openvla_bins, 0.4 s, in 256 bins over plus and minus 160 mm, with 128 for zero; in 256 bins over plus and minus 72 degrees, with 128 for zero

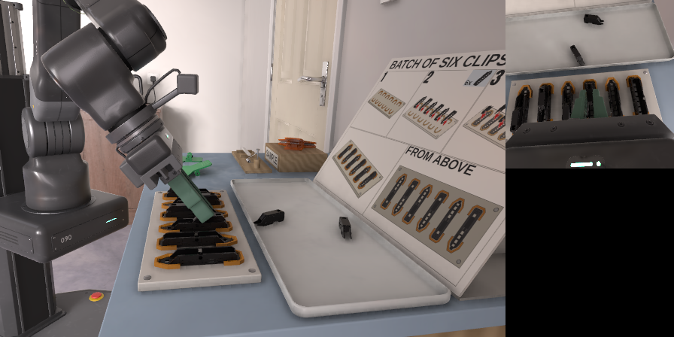R -68 55 488, 56 77 31, 19 24 -95, 11. Camera 214, 4 -97 -24

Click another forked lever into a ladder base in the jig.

129 126 127 128 128 128 0
